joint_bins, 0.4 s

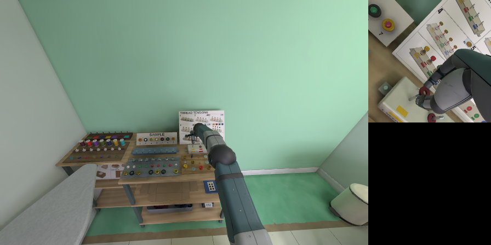R joints -12 61 51 31 0, 812 172 101, 0 0 -100, 98 20 0, 8, tips 15 29 124, 15 61 126, 7 44 64. Torso joints 610. Camera 30 180 764, 85 7 -52, 8 -100 0

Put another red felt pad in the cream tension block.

128 132 129 124 128 0 128 128 128 128 128 128 128 128 128 128
